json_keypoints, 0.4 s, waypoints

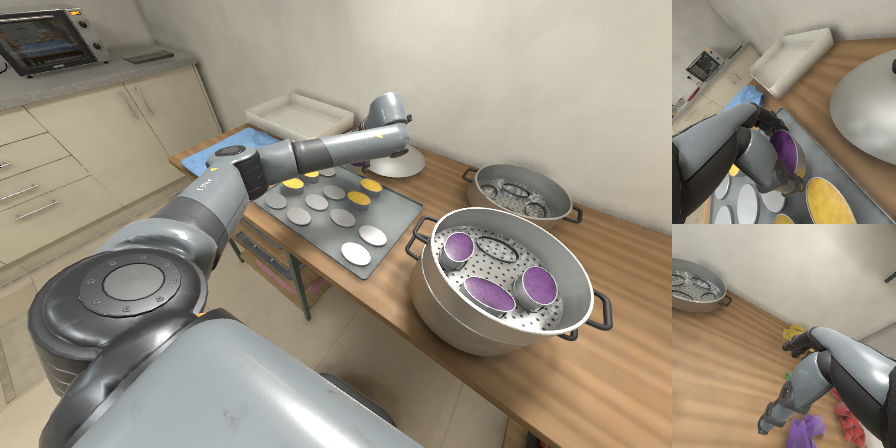R 400 -442 309, 1 0 -100, 90 -43 1, 96, tips 17 -13 122, 29 106 123, 6 107 125, -18 107 121. L 688 290 90, 1 2 -100, -35 -93 -3, 69, tips 17 -4 124, 27 -89 125, 6 -90 125, -14 -42 56. Base. Camera 118 38 501, 57 32 -76, 49 -87 0
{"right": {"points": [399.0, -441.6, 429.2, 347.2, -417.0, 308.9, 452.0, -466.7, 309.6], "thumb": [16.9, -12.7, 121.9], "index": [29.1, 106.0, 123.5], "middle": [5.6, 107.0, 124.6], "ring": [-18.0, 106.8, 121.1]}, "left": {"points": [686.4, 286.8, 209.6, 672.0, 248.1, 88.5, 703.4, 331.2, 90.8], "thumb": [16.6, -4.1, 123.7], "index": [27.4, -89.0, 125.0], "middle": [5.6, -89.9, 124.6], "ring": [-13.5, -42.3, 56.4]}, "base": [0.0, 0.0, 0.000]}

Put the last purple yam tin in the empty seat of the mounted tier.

{"left": {"points": [680.2, 239.6, 227.3, 658.7, 212.7, 106.6, 704.3, 270.9, 108.1], "thumb": [17.0, -15.8, 123.7], "index": [26.6, -84.1, 125.1], "middle": [5.6, -82.2, 123.5], "ring": [-13.3, -42.8, 56.3]}}
